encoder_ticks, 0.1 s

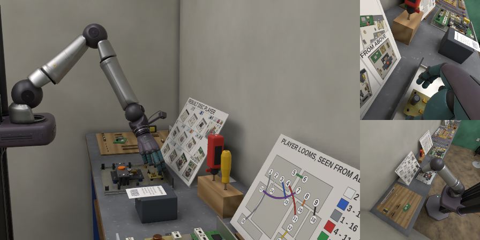R joints -7 50 -25 106 110 -18 -26, 539 -212 870, 27 -2 -96, 2 -100 2, 61, tips 15 9 125, 23 84 125, 7 84 125, -10 40 66, -22 39 60. Torso joints 719. Base. Camera 223 -1646 1368, 26 94 -21, 96 -26 1
1968,2621,1758,3253,3301,1847,1748,61,15,9,125,23,84,125,7,84,125,-10,40,66,-22,39,60,719,0,0,2048

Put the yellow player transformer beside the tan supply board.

1945,2581,1750,3281,3269,1853,1739,60,15,9,125,23,85,125,7,84,125,-10,40,66,-21,39,60,719,0,0,2048
